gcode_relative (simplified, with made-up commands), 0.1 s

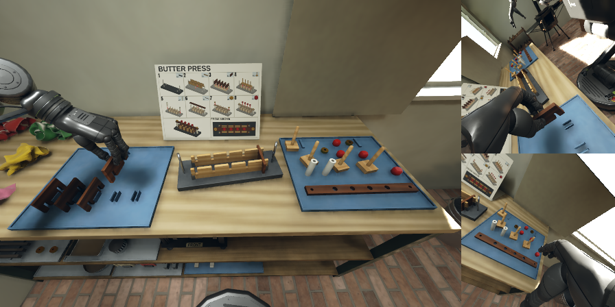R 369 -434 260, 0 0 -100, 100 0 0, 96, tips 15 -12 123, 21 106 124, 4 106 125, -13 107 122, -28 104 102. L 421 347 173, 0 0 -100, -11 99 0, 3, tips 16 -38 125, 24 -56 125, 7 -56 125, -10 -41 57, -22 -41 51. Base. Head 6 37. Camera 152 9 497, 69 8 -72, 10 -99 -1

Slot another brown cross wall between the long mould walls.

T2 G91 G1 X8.4 Y-20.9 Z4.0 A0.1 B0.1 C0.9 S0.0
